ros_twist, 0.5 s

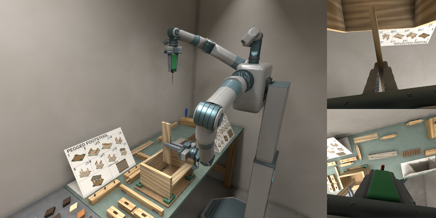R 575 152 675, 0 0 -100, -36 -93 0, 42. L 369 505 279, 100 0 0, 0 100 -9, 11. Base. Camera -213 1335 823, 56 -77 -31, -80 -59 1

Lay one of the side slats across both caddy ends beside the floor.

right_twist: {linear: {x: 0.000, y: 0.000, z: 0.000}, angular: {x: 0.00, y: 0.00, z: 0.00}}
right_gripper: {position: 0.032}
left_twist: {linear: {x: 0.011, y: -0.002, z: 0.001}, angular: {x: 0.68, y: 0.01, z: 0.00}}
left_gripper: {position: 0.000}
cmd_vel: {linear: {x: 0.000, y: 0.000}, angular: {z: 0.000}}
